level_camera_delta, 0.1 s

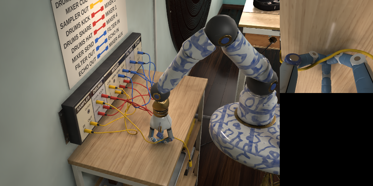R 44 891 956, 0 100 1, -80 0 59, 0, tips 0 -7 134, 5 3 136, -6 4 135. Base. Camera 896, -3 56 83, 100 5 0

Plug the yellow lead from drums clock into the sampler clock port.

R503482500500508500500t500507495i489494492m510494493 B500500500
